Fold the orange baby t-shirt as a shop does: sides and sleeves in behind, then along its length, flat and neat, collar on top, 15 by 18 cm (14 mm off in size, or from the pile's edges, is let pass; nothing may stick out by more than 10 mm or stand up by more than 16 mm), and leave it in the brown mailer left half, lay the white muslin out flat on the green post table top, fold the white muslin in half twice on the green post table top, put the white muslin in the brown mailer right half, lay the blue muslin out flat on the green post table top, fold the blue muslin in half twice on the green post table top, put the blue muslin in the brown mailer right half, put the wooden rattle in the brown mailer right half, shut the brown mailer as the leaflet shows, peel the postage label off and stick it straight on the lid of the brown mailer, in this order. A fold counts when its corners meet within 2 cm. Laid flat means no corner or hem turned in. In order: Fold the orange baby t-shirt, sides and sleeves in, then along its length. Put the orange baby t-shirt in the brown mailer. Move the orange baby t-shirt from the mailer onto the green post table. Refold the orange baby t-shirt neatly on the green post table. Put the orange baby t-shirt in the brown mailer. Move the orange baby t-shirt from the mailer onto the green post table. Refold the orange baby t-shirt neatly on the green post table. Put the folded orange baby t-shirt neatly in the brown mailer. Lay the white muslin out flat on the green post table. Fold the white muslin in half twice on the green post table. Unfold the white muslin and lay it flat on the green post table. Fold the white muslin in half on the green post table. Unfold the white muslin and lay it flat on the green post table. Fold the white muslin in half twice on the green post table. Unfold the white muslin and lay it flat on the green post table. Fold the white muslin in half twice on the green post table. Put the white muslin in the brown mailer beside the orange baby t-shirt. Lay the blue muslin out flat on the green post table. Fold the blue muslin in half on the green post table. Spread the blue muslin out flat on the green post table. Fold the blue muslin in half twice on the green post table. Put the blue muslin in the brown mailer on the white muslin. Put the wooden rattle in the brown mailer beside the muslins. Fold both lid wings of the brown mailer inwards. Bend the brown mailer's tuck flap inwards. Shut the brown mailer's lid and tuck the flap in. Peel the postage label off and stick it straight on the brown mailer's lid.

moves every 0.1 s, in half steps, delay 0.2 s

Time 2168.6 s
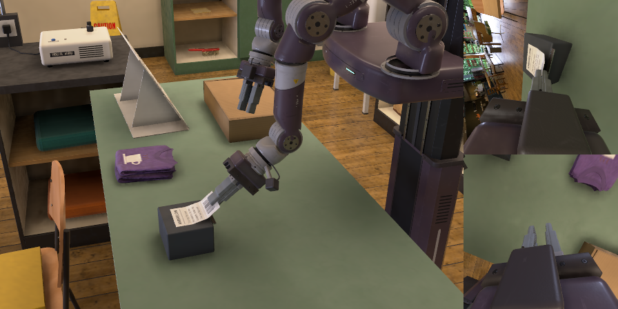C528 R511658611471590468427500568022e535537633 L488681531427565479562576517000e544576546

L498492500502500489500
L500492500503500493500
L500496500
hold
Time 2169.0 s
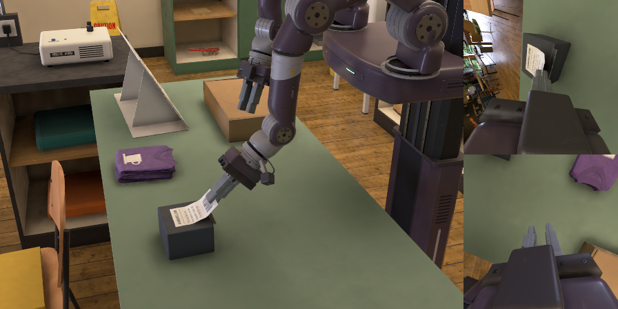C528 R511658611471590468427500568022e535537633 L487679531432571480568571519000e544571546

hold
hold
L502494500
L500490500
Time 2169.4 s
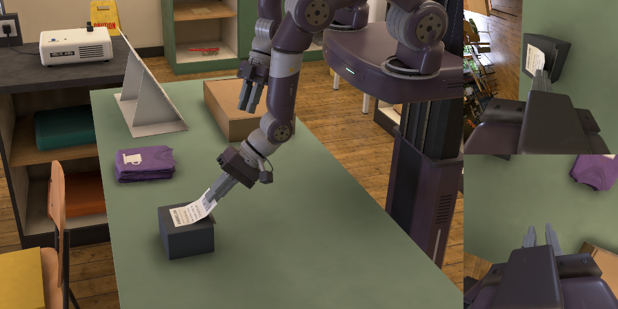C528 R511658611471590468427500568022e535537633 L487679530432571481568570520000e544572546

L498488500500500498500
L496488499
L496488499
L498488500
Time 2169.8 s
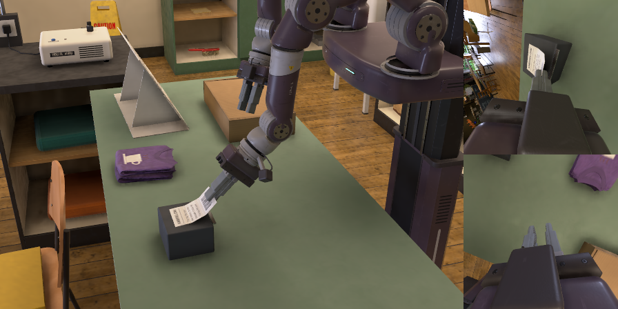C528 R511658611471590468427500568022e535537633 L487677530433572481569570520000e544570546

L498488500500500498500
L496488499
L496488499
L496488499
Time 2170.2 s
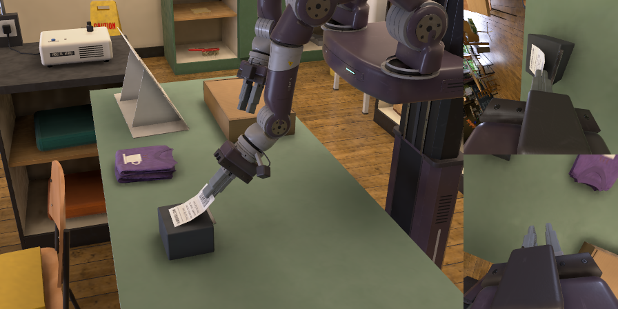C528 R511658611471590468427500568022e535537633 L486675530434572481570569520000e544567546

L496490499
L498490498
L498488498
L496488501
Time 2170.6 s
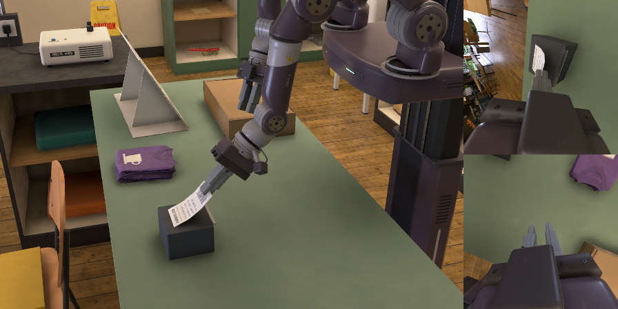C528 R511658611471590468427500568022e535537633 L484673530434572481570569520000e544566546

L496488501
L498488498
L498488498
L498488500
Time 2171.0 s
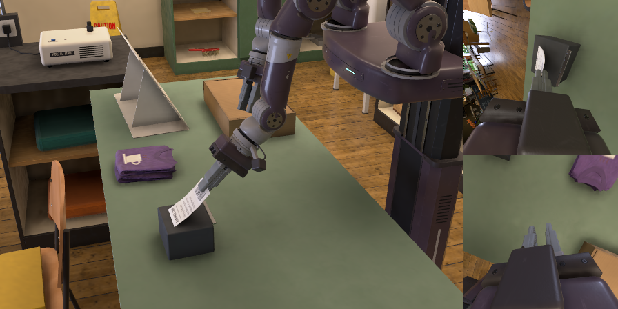C528 R511658611471590468427500568022e535537633 L483671529434572481570569520000e545564546

L498488500
L500486500
L500486500
L500488500
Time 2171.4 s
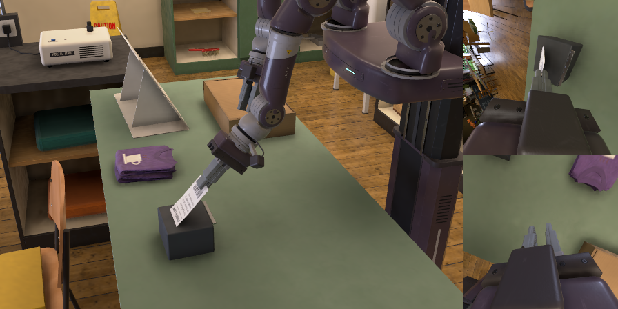C528 R511658611471590468427500568022e535537633 L483668529434572481570569520000e545562546

L498488498
L498488498
L500490500
hold
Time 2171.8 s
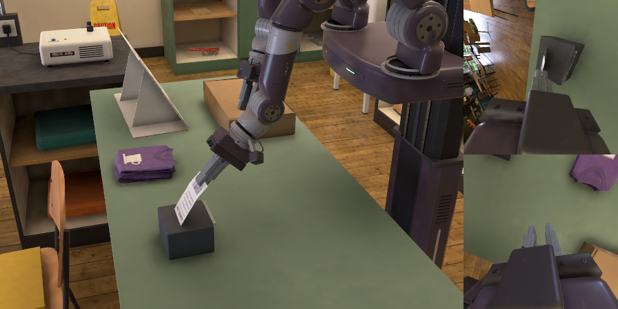C528 R511658611471590468427500568022e535537633 L482666529434572481570569520000e546560546

hold
hold
L501486506499500504500
L504476511498500509500
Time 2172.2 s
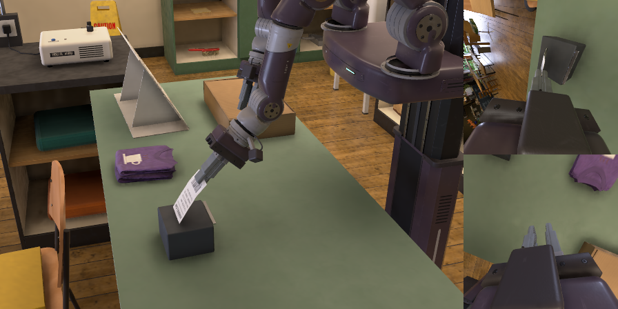C528 R511658611471590468427500568022e535537633 L482665529434572481570569520000e546560546

L506470519496500513500
L507470525497500515500
L512480532496500513500
L515494538496500511500
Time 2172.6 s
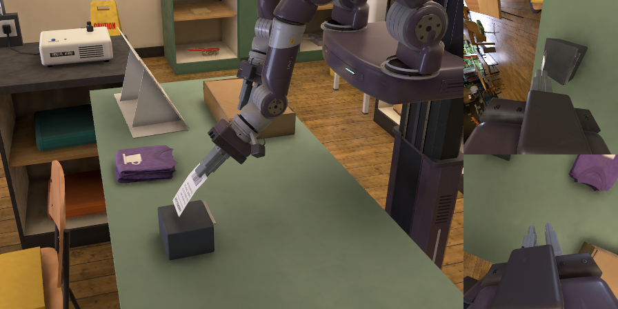C528 R511658611471590468427500568022e535537633 L483660532428567479564574518000e548557549

L518500541498502511500
L522500543498502511500
L525500546498502509500
L525502548498502509500
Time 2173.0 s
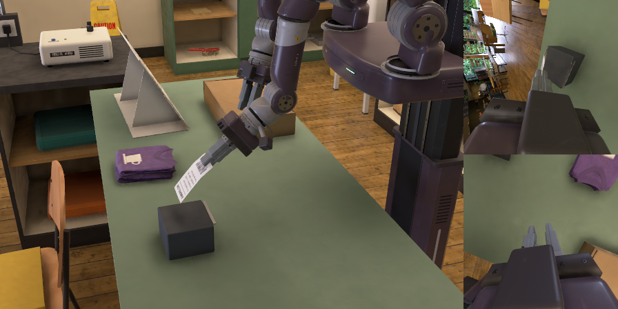C528 R511658611471590468427500568022e535537633 L486659540423560478558580516000e549558556

L527502548498502509500
L527502548498502511500
L528502550498500511500
L527502548498500509500
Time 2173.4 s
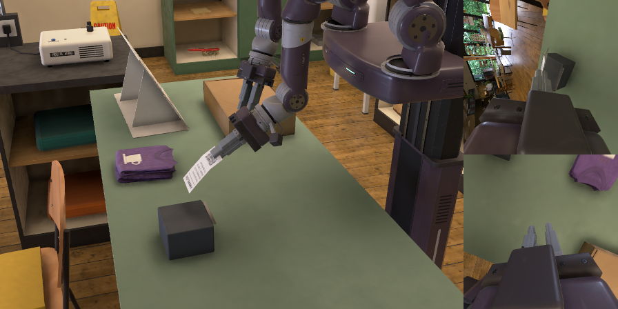C528 R511658611471590468427500568022e535537633 L491659551419554478553584514000e550561565

L527502544496502509500
L524502540498502509500
L518500531499502506500
L512500522499502504500
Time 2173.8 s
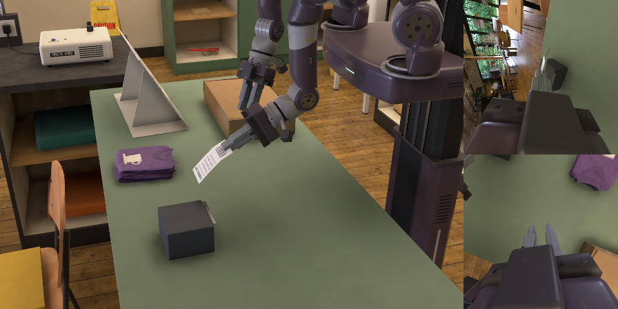C528 R511658611471590468427500568022e535537633 L497660562415548477547588512000e552565575

L508500511
hold
hold
L502498500
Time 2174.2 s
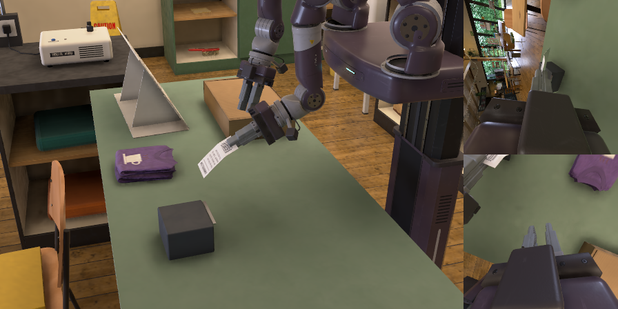C528 R511658611471590468427500568022e535537633 L499661566414546478544589511000e553566578

hold
R496500503502498502500
R481504510511492504500
R461508520521486504500e483506497
R444512527527480505500
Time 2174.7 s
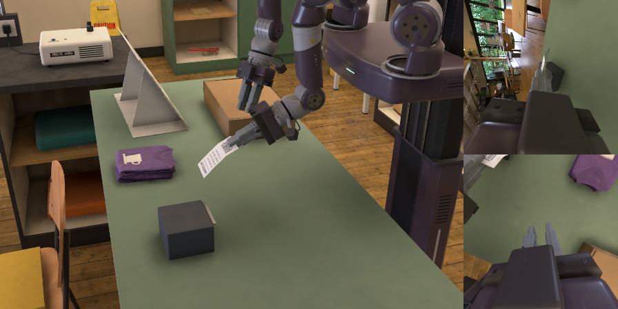C528 R509659612471591471425497566022e535538633 L499660566414546478544589511000e553566578

R435512531533474504500
R433510533536468497500e480514500
R436502526533464492500e473514499
R440498517528460487500e474516503
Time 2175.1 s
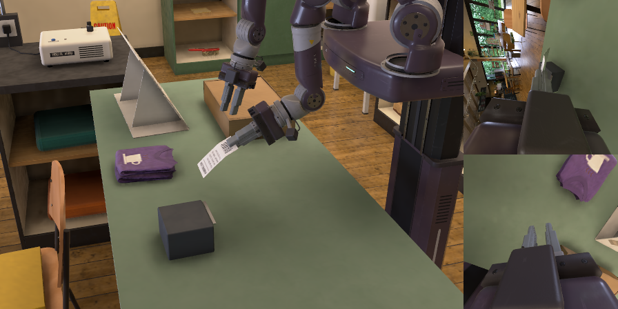C528 R495662619474596487413483547022e529540633 L499661566414546478545589511000e553566578

R446492506519456480500e479522506 Le498500500
R456484492506456478500
R466482480498458480500
R475480474493460483500
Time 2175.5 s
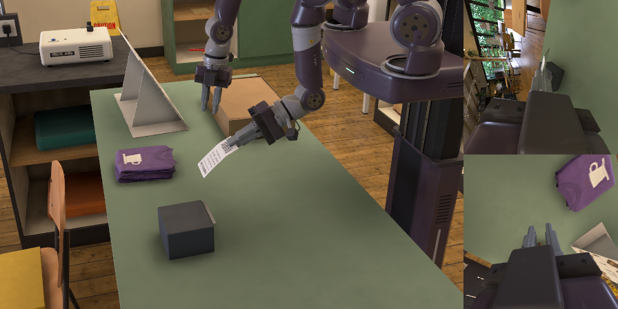C528 R483661621490599495401491515022e524544634 L499661566414546478545589511000e553566578

R483482475490468488500
R488486480488478492500
R493490487493486495500
hold
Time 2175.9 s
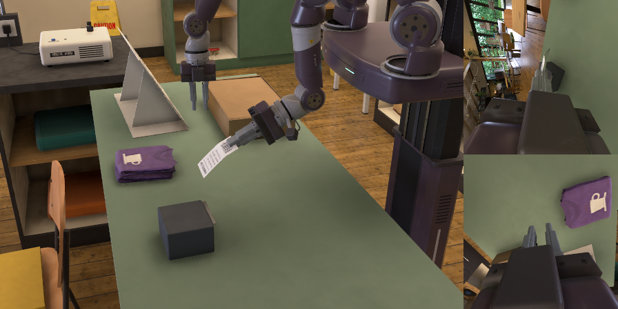C528 R478657615503599488401502490022e520547634 L499661566414546478545589511000e553566578

hold
hold
B499498500
B497493500
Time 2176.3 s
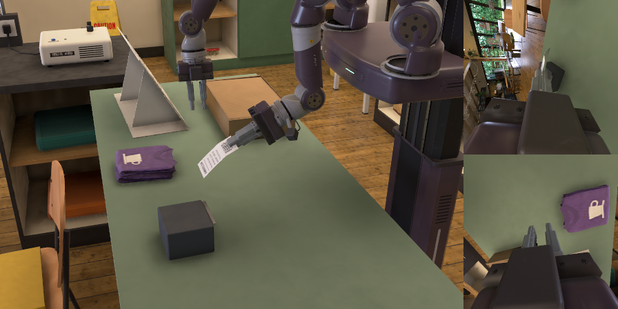C528 R478657615504599487401502487022e520547634 L499661566414546478545589511000e553566578

B494486500
B491479500
B488472500
B485465500
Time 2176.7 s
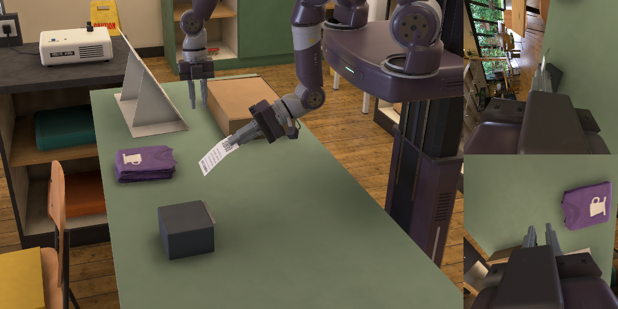C528 R479657620504599487401503487022e521547640 L500661571414546478545589512000e554566584

B483459500
B481455500
B479450500
B477445500
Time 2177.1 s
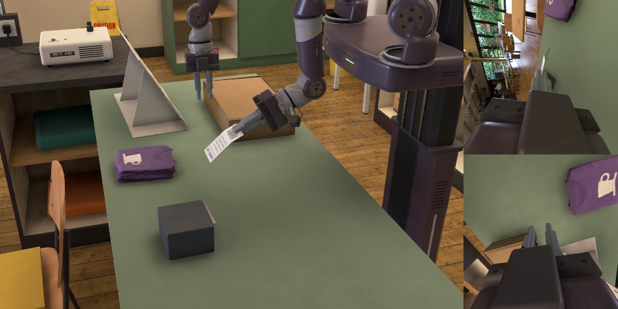C528 R482657640504599487401502488022e524547659 L504661590414546478545589511000e557566603

B475442500
B474439499
B473437499
B473436500
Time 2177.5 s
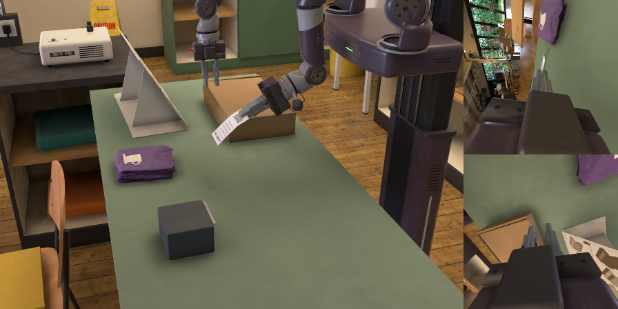C528 R487657667504599487401502488022e529547687 L508661618414546478544589511000e562566631

B473436500
B473436500
B473437500
B474439500
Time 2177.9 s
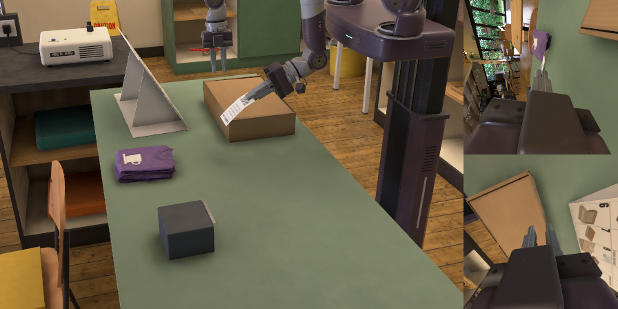C528 R492657698504599487401502488022e534547717 L514661649414546478545589511000e567566661

B475442500
B477446500
B479450500
B481455500
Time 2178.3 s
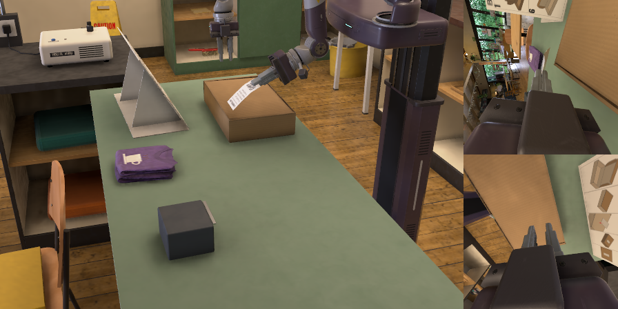C528 R498657726504599487401502488022e539547745 L519660677414546478544589511000e572566689

B483460500
B485466499
B488472499
B491479500
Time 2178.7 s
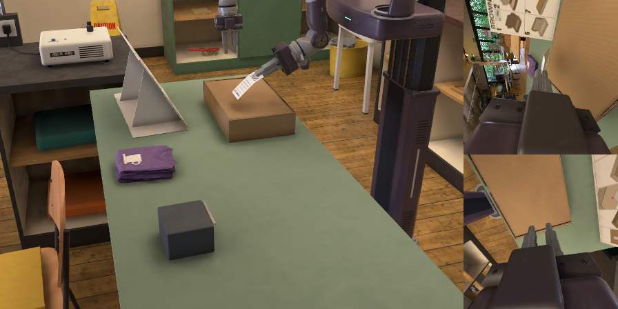C528 R501657746504599487401502488022e542548764 L522661697414546478545589511000e575566708

B494486501
B497493500
hold
hold
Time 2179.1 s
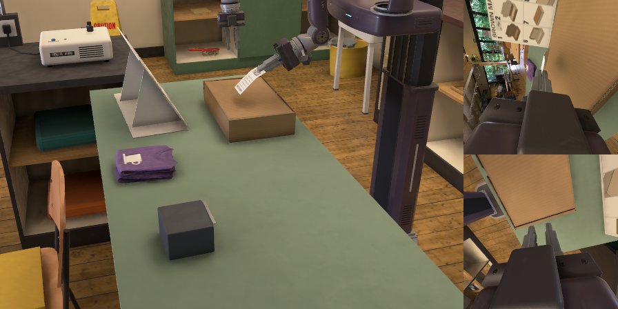C528 R502657753504599487401502488022e544548772 L523660704414546478545589511000e577566715

hold
hold
R502498502500500500497
R499500496500498500500 L501500508
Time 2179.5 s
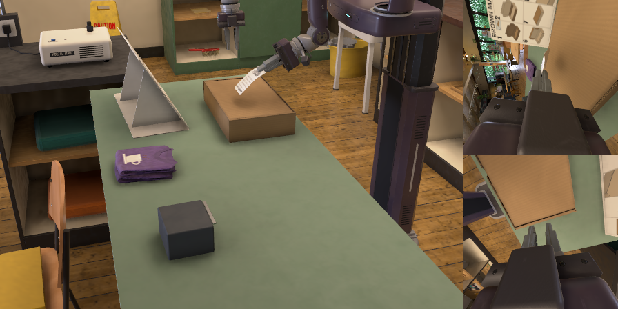C528 R502657752504599487401502488022e544547772 L523661703414546478545589511000e577566716

R496502489 L498502513
R493504483500496502497 L497506519
R490506479500494502494 L497506525500500502500
R490506478500494502500 L496508531
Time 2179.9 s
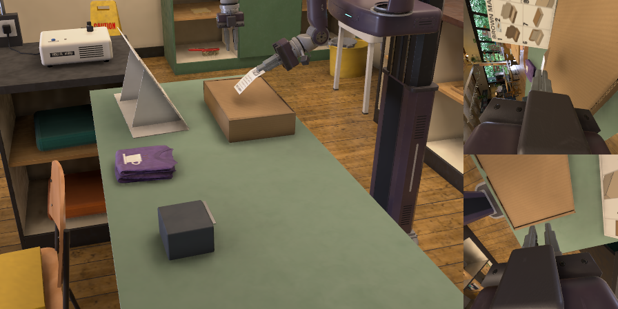C528 R501658750504599487401502486016e543549770 L523661706414546478544589511000e577567718

R487508476500494502497 L496508531
R487508474502494502500 L497508529
R487508474502494502500 L497508525498500502500
R489510472500494502500 L495510517
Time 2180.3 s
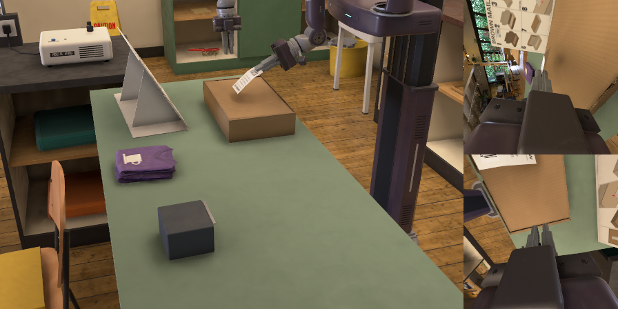C528 R498660745504599488402502481010e541553767 L521663713413545478544589511000e578569723

R489510472498496502497 L494510513
R491512471498496500500 L496512511
R491512471500496500495 L496512509500500502500
R491510473500496502500 L495510507
